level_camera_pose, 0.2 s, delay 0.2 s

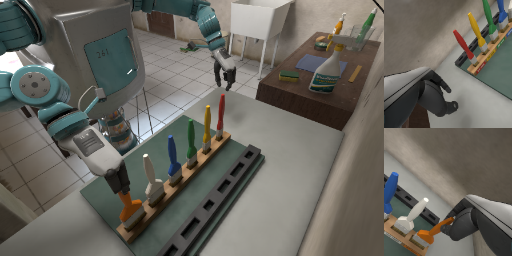R -154 356 225, 7 100 -6, 73 -9 -68, 0, tips 15 38 123, 16 59 125, 7 45 63. L 112 403 693, 0 100 0, -65 0 76, 14, tips 15 -26 124, 15 -68 125, 6 -43 74. Base. Camera 562, -2 67 75, 100 3 0
R461589306507600494573491432000t500500500i500500500m500500500 L528601423500600500435500576014t500500500i500500500m500500500 B500500500

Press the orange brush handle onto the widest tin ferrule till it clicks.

R461587306505600496573493432000t505534481i508462478m500501499
